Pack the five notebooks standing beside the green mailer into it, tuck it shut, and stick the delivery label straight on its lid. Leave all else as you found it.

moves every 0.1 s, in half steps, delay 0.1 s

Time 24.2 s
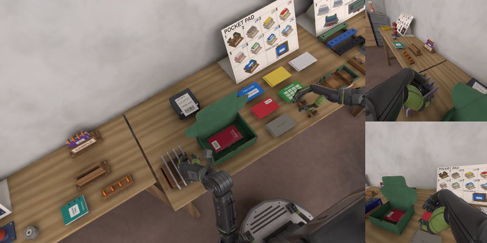C561 R585713374427564478452474584025t515527625i521567625m504567625r488568622l472569609e699691329 L471722327493568573598491518015t515469624i521439625m504439625r487438622l473436609e508745246

L433506465500454483500e492488528
L432510466500470489500e483490509
L436514468500484494500e482496487
L450514473500494497500
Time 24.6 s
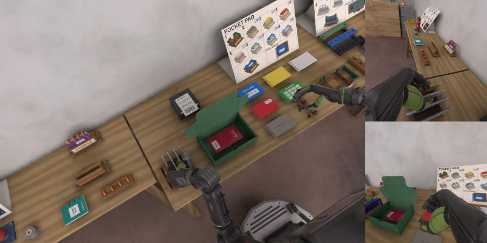C561 R585713374427564478452474584025t515527625i521567625m504567625r488568622l472569609e699691329 L456724320481570569587480544015t515469624i521439625m504439625r487438622l473436609e507743251

L467510482
L484504490
hold
hold
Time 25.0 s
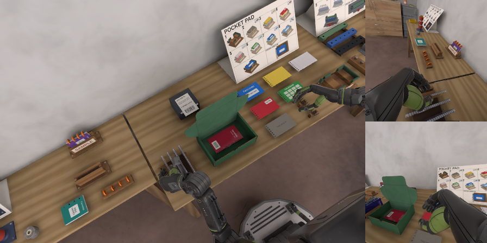C561 R584713374427564478452474584025t515527625i521567625m504567625r488568622l472569609e699691329 L450726317481570569587479546015t515469624i521439625m504439625r487438622l473436609e505743248

hold
L499508499496500499500
L497520500491500494500
L496530504487500493500
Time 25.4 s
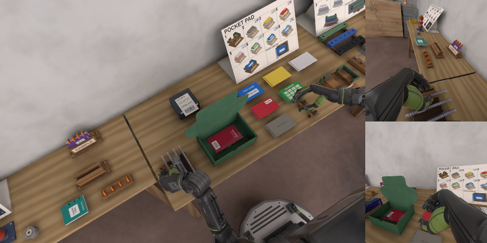C561 R585713374427564478452474584025t515527625i521567625m504567625r488568622l472569609e699691329 L450728317481572567586480546015t515469624i521439625m504439625r487438622l473436609e505743248

L493538507486500492500
L494540506490500493500
L496538504493502496500
L497532500
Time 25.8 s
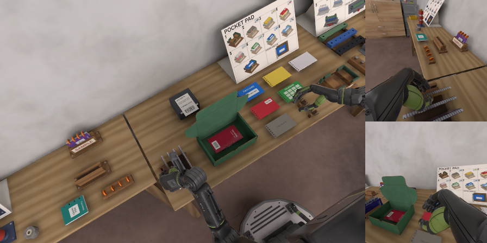C561 R584713374427564478452474584025t515527625i521567625m504567625r488568622l472569609e699691329 L449737318485579560585479548015t515469624i521439625m504439625r487438622l473436609e505743250

L499524499
L499514499
hold
hold
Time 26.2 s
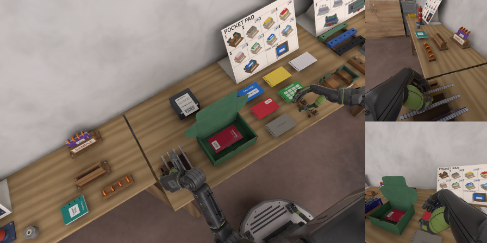C561 R585713374427564478452474584025t515527625i521567625m504567625r488568622l472569609e699691329 L448742319486579559586480547015t515469624i521439625m504439625r487438622l473436609e507744248

hold
Lt500494500i500505500m500505500r500505500l500504500
hold
Li500505500m500505500r500505500l500504500
Lt500495500i500505500m500505500r500505500l500504500
Lt500500499i500505500m500503500r500501500l500504500
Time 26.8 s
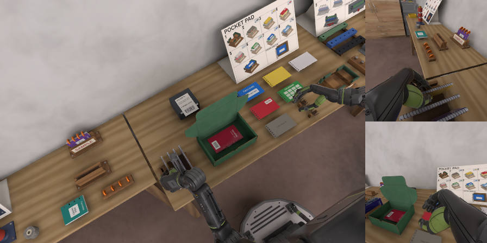C561 R585713374427564478452474584025t515527625i521567625m504567625r488568622l472569609e699691329 L448742319486579559586480547006t515464625i521443625m504443625r487442622l473440609e507744248

Li500505500m499500500l500504500
Lt501493498i499502499m500501499r501502499l500506500
Lt501486496i499503498m500502498
Lt502481494i499505497m500504498l500503500
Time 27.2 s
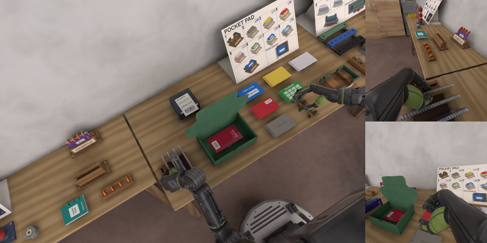C561 R585713374427564478452474584025t515527625i521567625m504567625r488568622l472569609e699691329 L448742319486579559586480547005t515466624i521447626m504444626r487443622l472445609e507744248

Lt502483494r500502499l501501500
L501492499500498503500t502484495l501502499
L501482499500498511500
L504464499500498520500e493498490
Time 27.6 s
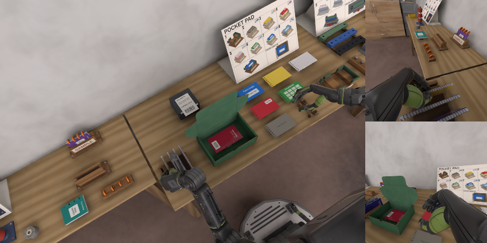C561 R584713374427564478452474584025t515527625i521567625m504567625r488568622l472569609e699691329 L448741319485579559586481547003t515463624i521446625m504445625r487444622l472445610e507744248

L506450497500498528500
L504440493500506531500
L501436484499520527500
L497430477497534523500t500488495i500510496m501505498
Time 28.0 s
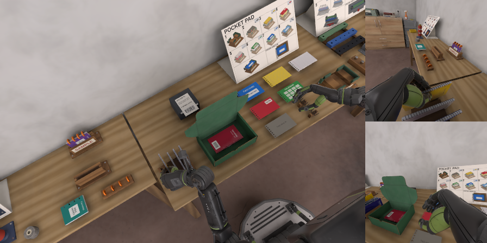C561 R585713374427564478452474584025t515527625i521567625m504567625r488568622l472569609e699691329 L449731318471575559589498546002t516461624i521444626m504445625r488445621l473447609e505744245

L496426470496544521500e453482439
L506428475497548523500e455478435
L520440486499548521500e467480439
L544458504503546523500e487490445
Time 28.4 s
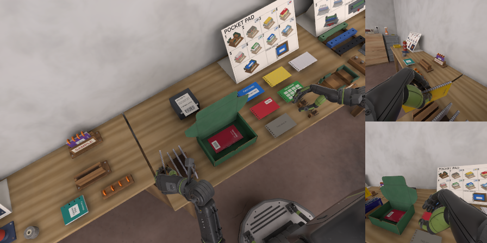C561 R584713374427564478452474584025t515527625i521567625m504567625r488568622l472569609e699691329 L449716314477572566597516517002t516462624i522445625m504445625r488445621l473447609e496740233

L568482525504546524500
L582498537504546524500
L586502541507548524500
L585502539507548524500
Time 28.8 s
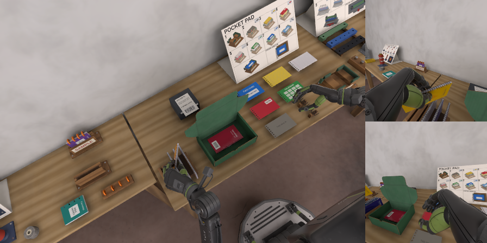C561 R585713374427564478452474584025t515527625i521567625m504567625r488568622l472569609e699691329 L463711318489568573593533483002t516462624i522445625m504445625r488445621l473447609e496739223

L585502539507546524500e496490467
L585504542506546523500e490488479
L585510545506544523500e487490493
L581518549506540520500e492496506
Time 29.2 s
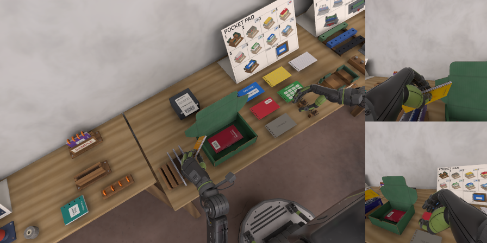C561 R585713374427564478452474584025t515527625i521567625m504567625r488568622l472569609e699691329 L483711328505563577574550455002t516462624i522445625m504445625r488445621l473447609e496738217

L578526552506536517500e497502520
L577532554506530514500e503508528
L574536554504526513500e507510535
L568534551503524511500e507510538
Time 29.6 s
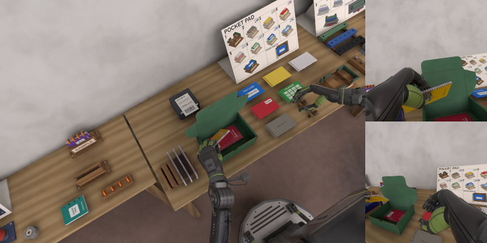C561 R585713374427564478452474584025t515527625i521567625m504567625r488568622l472569609e699691329 L502717339517562577551561440002t516462624i522445625m504445625r488445621l473447609e495739220

L558532544501520510500
L545524534503516508500
L531514523503512506500
L517508511500508503500
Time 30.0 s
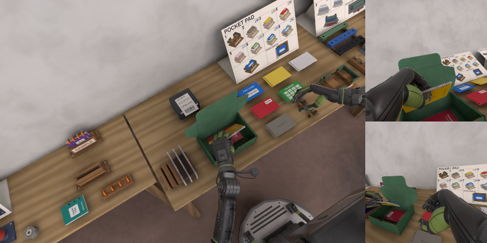C561 R585713374427564478452474584025t515527625i521567625m504567625r488568622l472569609e699691329 L515724349524562575536566434002t516462624i522445625m504445625r488445621l473447609e497740228

L506502503
Lt499488496i499508497m500503499l502501500
hold
hold
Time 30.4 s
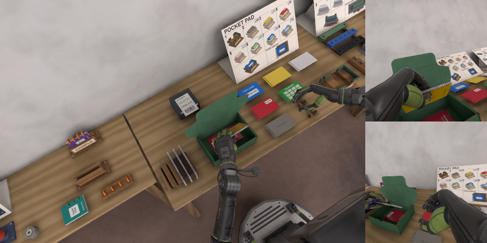C561 R585713374427564478452474584025t515527625i521567625m504567625r488568622l472569609e699691329 L518725351526562574533566433002t516462624i522445625m504445625r488445621l473447609e496740230

L496510501
L492524509l499500500
L487540516
L486550520
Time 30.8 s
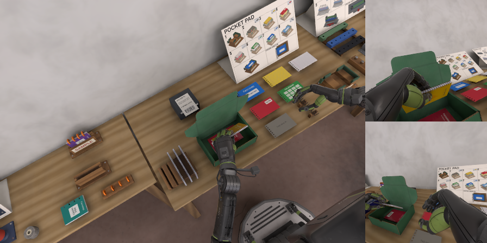C561 R585713374427564478452474584025t515527625i521567625m504567625r488568622l472569609e699691329 L517728352526562574533566433002t516462624i521445625m504445625r488445621l474447609e497741230

L486552520501498501500
L486546517
L489534514
L490522513
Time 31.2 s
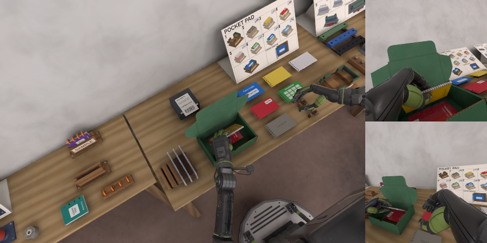C561 R585713374427564478452474584025t515527625i521567625m504567625r488568622l472569609e699691329 L514739357525562574533567433002t516462624i521445625m504445625r488445621l473447609e499742231

L492516509
L493512507
L496504504
hold
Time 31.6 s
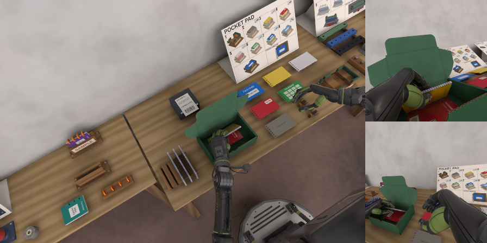C561 R585713374427564478452474584025t515527625i521567625m504567625r488568622l472569609e699691329 L512744360525562575533567433002t516462624i521445625m504445625r488445621l473447609e500742233

hold
Lt499491498i499506498
Lt500497499i500502499m500501499
Lt500501500i500499500m500499500r500499500l500499500
Lt500503500i500497500m500497500r500496500l500496500
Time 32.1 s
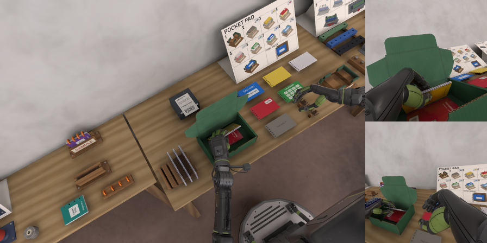C561 R585713374427564478452474584025t515527625i521567625m504567625r488568622l472569609e699691329 L512744360525562575533567433003t516462624i521445626m504445625r488445621l473447609e500742233

Lt500505500i500495500m500495500r500494500l500494500
Lt500505500i500494500m500494500r500494500l500493500
Li500496500l500493500
Lr500498501l499494500
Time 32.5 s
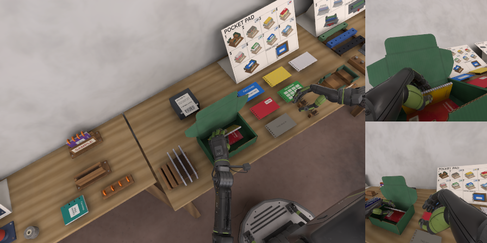C561 R585713374427564478452474584025t515527625i521567625m504567625r488568622l472569609e699691329 L512744360525562575533567433012t515467624i521440625m504441625r488440621l474442609e500742233

hold
L503496492494500497500
L506494486487500493500
L508486483483500489500
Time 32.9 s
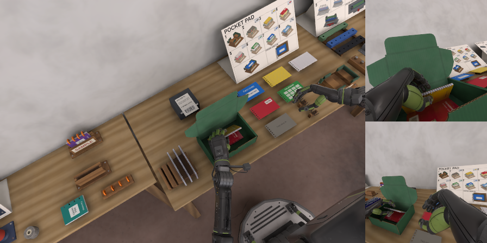C561 R585713374427564478452474584025t515527625i521567625m504567625r488568622l472569609e699691329 L513744359525563573534565432016t516469624i521438625m504438625r488438622l473436609e499742233

L508478480480500489500
L508460480480500489500
L503442480480496486500e466476517
L482436468483482480500t499499500e482486507
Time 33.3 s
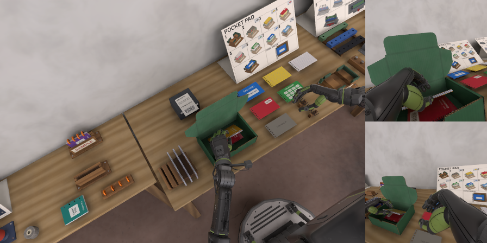C561 R585713374427564478452474584025t515527625i521567625m504567625r488568622l472569609e699691329 L515739355531571564539552424016t516469624i521438625m504438625r488438622l473436609e494739233

L460438455487466476500
L448444451491458475500
L442452451493454476500
L442464454496452476500
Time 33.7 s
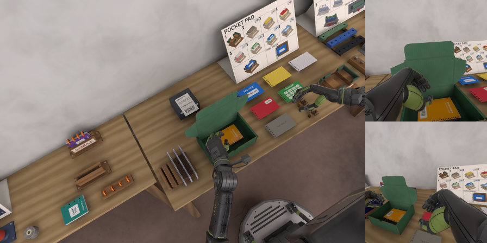C561 R585713374427564478452474584025t515527625i521567625m504567625r488568622l472569609e699691329 L507726347529572563562536430015t515469624i521438625m504438625r488438622l473436609e493738234

L443474458497450475500
L445488465499450476500e526514517
L446498469499450479500
L448504470499450479500
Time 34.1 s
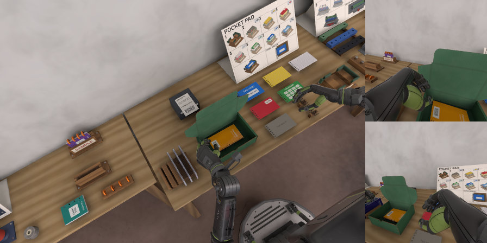C561 R585713374427564478452474584025t515527625i521567625m504567625r488568622l472569609e699691329 L495720338518569570589519458015t515468624i521438625m504438625r488438622l473436609e499742235

L449506472500450477500
L449506472500450477500
L449506472500450477500
L449504475500450477500e514500540
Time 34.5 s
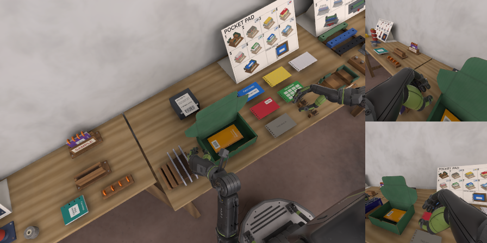C561 R585713374427564478452474584025t515527625i521567625m504567625r488568622l472569609e699691329 L483721332503568573600503494015t515468624i521438625m504438625r488438622l473436609e506745241

L449504475499450479500
L446506472500452480500
L442508470500456480500
L439512468500470486500
